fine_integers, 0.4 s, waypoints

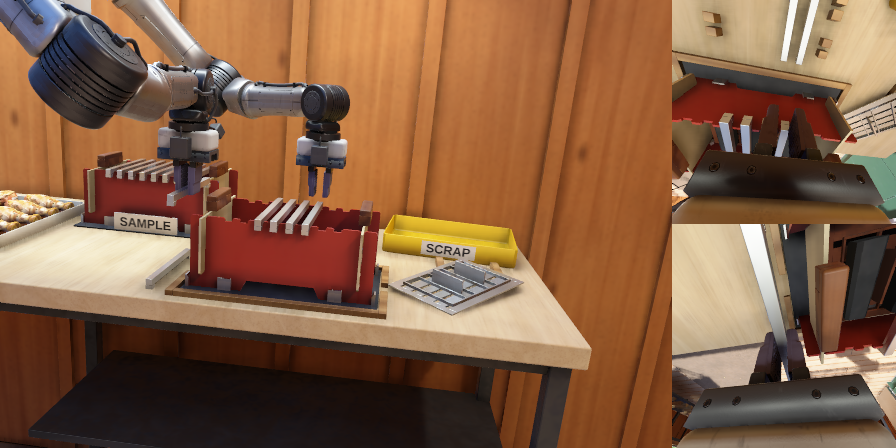R 319 38 1010, 0 0 -100, 100 -1 0, 11. L 542 181 999, 0 0 -100, 100 0 0, 16. Base. Camera 681 -945 1219, -9 97 -25, 99 11 7
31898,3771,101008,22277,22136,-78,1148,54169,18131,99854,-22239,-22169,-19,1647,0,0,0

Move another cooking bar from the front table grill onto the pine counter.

25883,3313,91645,22282,22168,-74,652,54904,6627,102662,-22229,-22160,41,1647,2,-1,0
